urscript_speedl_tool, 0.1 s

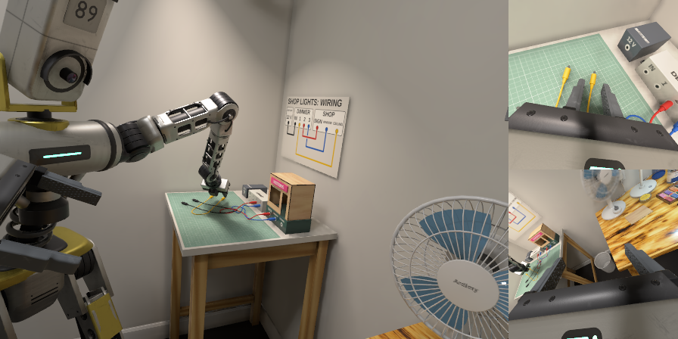R -206 166 338, 81 43 40, 27 32 -91, 110. L -115 397 1236, 19 64 75, 97 1 -25, 31. Base. Camera 1256, 2 21 98, 100 -9 0

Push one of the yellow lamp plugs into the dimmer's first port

speedl(in_tool([0.000, 0.000, 0.000, 0.00, 0.00, 0.00]), a=5) # right
rq_move(0) # right
speedl(in_tool([0.003, 0.001, 0.095, -0.08, -0.01, 0.02]), a=5) # left
rq_move(183) # left
set_base([0.000, 0.000, 0.00])
